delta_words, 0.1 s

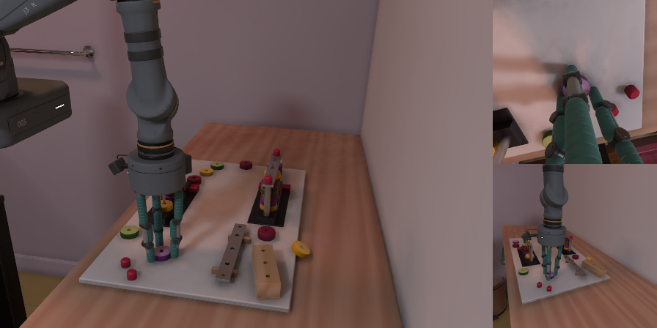R -149 476 719, 1 100 0, 34 0 -94, 36. Base. Camera 504, 1 38 93, 100 -3 0

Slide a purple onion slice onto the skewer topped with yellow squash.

R up 9 away 1 close 5 B500500500
